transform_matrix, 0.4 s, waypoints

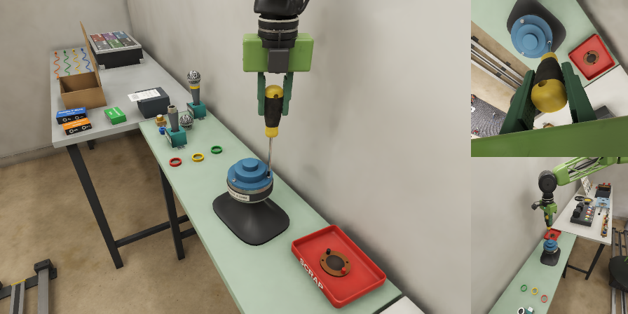R 995 -148 280, 0 1 -100, 36 -93 -1, 33. Base. Camera 504 -286 530, 75 33 -57, 39 -92 -2
matrix: 0.933 0.360 0.001 0.995 0.360 -0.933 0.007 -0.148 0.003 -0.006 -1.000 0.280; gripper: 0.033
base: 0.000 0.000 0.000

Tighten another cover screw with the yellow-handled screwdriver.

matrix: 0.623 0.782 -0.002 0.996 0.782 -0.623 0.007 -0.147 0.004 -0.006 -1.000 0.284; gripper: 0.000
base: 0.000 0.000 0.001
